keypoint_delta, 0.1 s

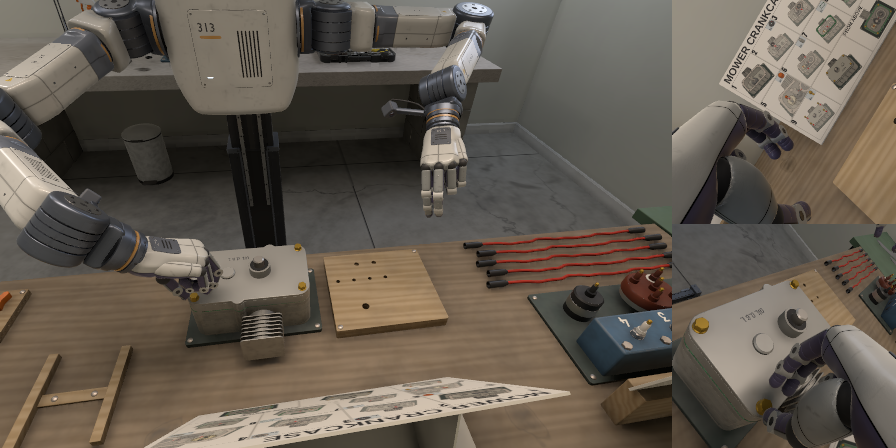R -228 474 397, 4 100 2, 86 -4 51, 18, tips 15 30 124, 24 64 126, 7 64 126, -10 40 66, -21 39 59. L 196 387 539, 15 94 -30, 29 25 92, 50, tips 15 -15 124, 24 -79 126, 6 -79 125, -10 -40 66, -21 -39 60. Base. Camera 604, 2 63 77, 100 -3 0

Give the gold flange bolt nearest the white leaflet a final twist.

R533483509506499492504500496t500500500i500500500m500500500r500500500l500500500 L501500500500502505498500496t500500500i500500500m500499500r500500499l500500500 B500500500
